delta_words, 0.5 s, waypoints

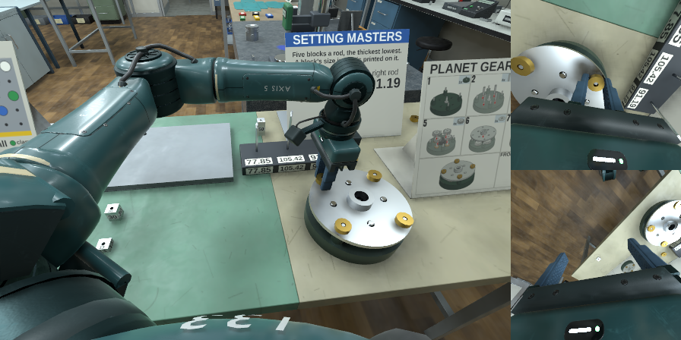R 430 113 74, 0 100 0, -86 0 51, 110. L 144 367 364, 0 100 0, -14 0 99, 27. Base. Head 30 43. Camera 447, 0 69 73, 100 0 0

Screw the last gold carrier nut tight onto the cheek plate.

R right 0 L right 0 ccw 23 open 12 B500500500 E500500
